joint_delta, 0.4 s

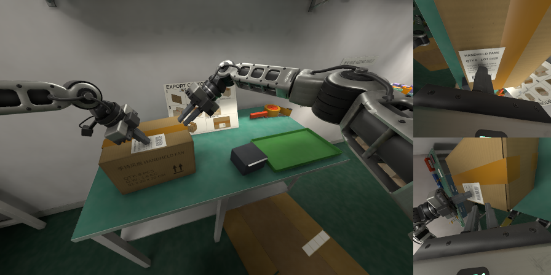R joints 94 20 -97 60 -38 68 16, 538 11 263, -15 73 -67, 15 -65 -74, 16. L joints 112 44 -121 97 -66 49 129, 509 148 210, 20 -39 -90, 98 0 22, 0. Torso joints 423. Base. Head -8 40. Camera 123 -12 526, 76 -11 -64, -14 -99 0

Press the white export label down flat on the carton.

R513516508481506541490500 L493497499496500495497501 E500500
